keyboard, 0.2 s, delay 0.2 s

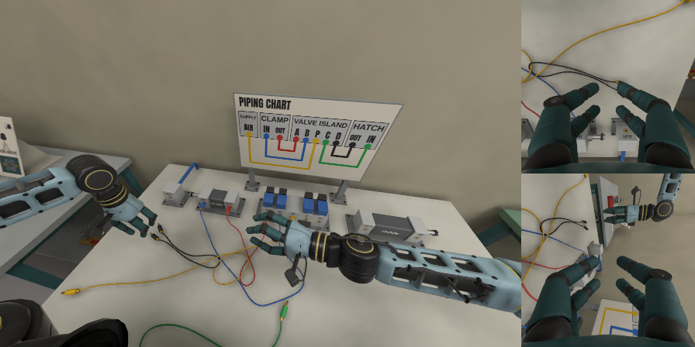R -9 398 220, -90 22 39, -19 -97 11, 23, tips 19 -20 131, 19 19 131, -19 19 131, -19 -19 131. L -359 474 270, -1 100 0, -98 -1 19, 23, tips 19 20 131, 19 -20 131, -19 -20 131, -19 19 131. Base. Head 11 43. Camera 629, 0 68 73, 100 0 0

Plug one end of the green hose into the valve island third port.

R> d6 f33 s23 k9 e3 l12 x1 L> x1
